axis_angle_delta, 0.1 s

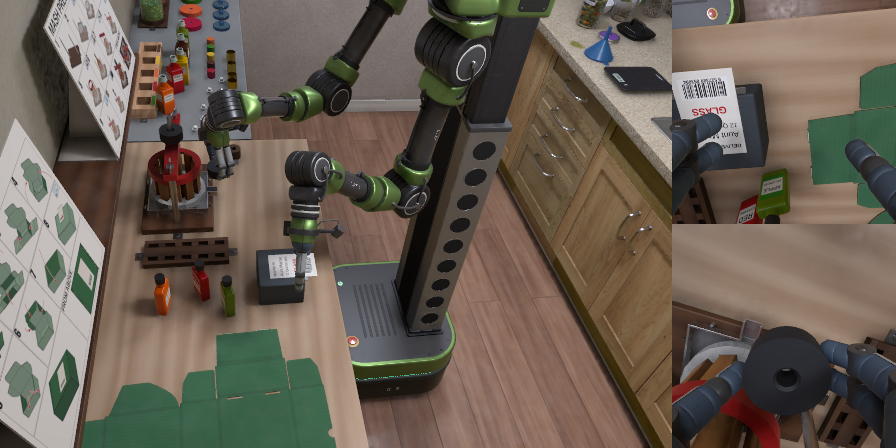R 581 40 150, 0 0 -100, -40 92 0, 50, tips 0 -33 145, 12 33 146, -12 34 146. L 406 435 176, 0 0 -100, 18 98 0, 90, tips 0 54 146, 12 -53 147, -12 -52 146. Base. Camera 555 1306 1170, -17 -70 -69, -98 16 9

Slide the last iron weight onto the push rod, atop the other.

right position: 2.2 -1.0 6.8; rotation: -0.01 0.01 1.00 6.0; gripper: 3.5; thumb: 0.0 2.0 -0.6; index: 0.0 -1.8 -0.4; middle: 0.0 -1.9 -0.4
left position: 0.0 0.0 0.0; gripper: 9.0; thumb: 0.0 0.0 0.0; index: 0.0 0.0 0.0; middle: 0.0 -0.1 0.0
base: 0.0 0.0 0.0
